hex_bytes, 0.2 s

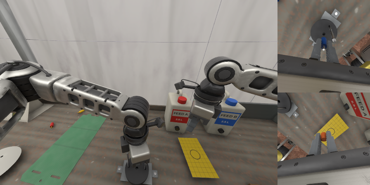R 190 271 239, -7 100 5, 55 0 83, 15. L -8 357 173, 0 100 0, 25 0 -97, 15. Base. Camera 458, 0 48 88, 100 0 0

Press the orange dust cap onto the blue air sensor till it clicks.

800800800800800800FFF8007FD80D800800800FFA800800800
